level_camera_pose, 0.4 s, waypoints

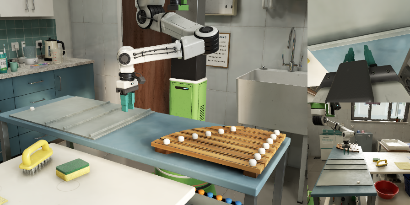R -111 393 1344, 1 100 0, 55 0 84, 33. Base. Camera 470, 0 27 96, 100 0 0
R472598586501600500555500584033 B500500500

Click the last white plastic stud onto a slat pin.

R436598600500600500555500584033
